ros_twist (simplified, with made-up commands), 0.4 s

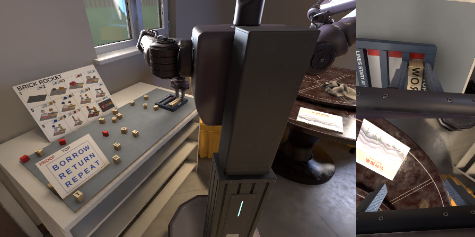R 399 -467 279, 0 0 -100, 0 100 0, 110. L 592 164 46, 0 0 -100, -58 -81 0, 31. Base. Camera -506 201 582, 84 -2 -53, -3 -100 -1

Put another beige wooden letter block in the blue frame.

right_twist: {linear: {x: 0.000, y: 0.000, z: 0.000}, angular: {x: 0.00, y: 0.00, z: 0.00}}
right_gripper: {position: 0.110}
left_twist: {linear: {x: -0.006, y: 0.012, z: 0.054}, angular: {x: 0.00, y: 0.00, z: 0.00}}
left_gripper: {position: 0.031}
cmd_vel: {linear: {x: 0.000, y: 0.000}, angular: {z: 0.000}}
